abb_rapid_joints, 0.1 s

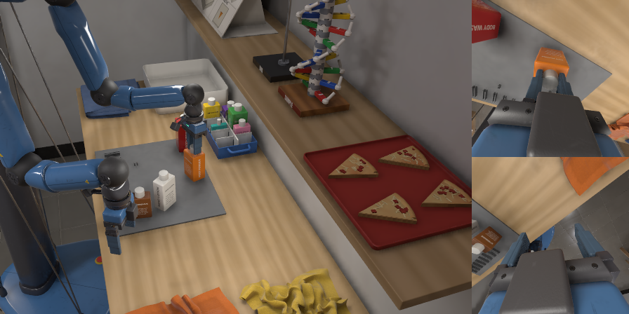R joints 13 4 110 0 -114 -13, 439 -298 195, 0 0 -100, 0 -100 0, 94. L joints 2 10 92 0 -102 46, 501 227 138, 0 0 -100, 73 -68 0, 31. Torso joints 775. Base. Camera 869 -1129 1133, -12 80 -59, 98 18 4
T_ROB_R: MoveAbsJ [13.0,4.2,110.3,0.0,-114.5,-13.0], vmax, fine, tool0;
T_ROB_R: g_MoveTo 94.0;
T_ROB_L: MoveAbsJ [1.6,10.5,91.9,0.1,-102.3,45.5], vmax, fine, tool0;
T_ROB_L: g_MoveTo 31.0;
Set_torso [775.3];
Set_base [0.0,0.0,0.0];

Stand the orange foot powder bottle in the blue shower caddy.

T_ROB_L: MoveAbsJ [1.6,10.5,92.3,0.1,-102.7,46.3], vmax, fine, tool0;
T_ROB_L: g_MoveTo 0.4;
Set_base [0.0,0.1,0.0];
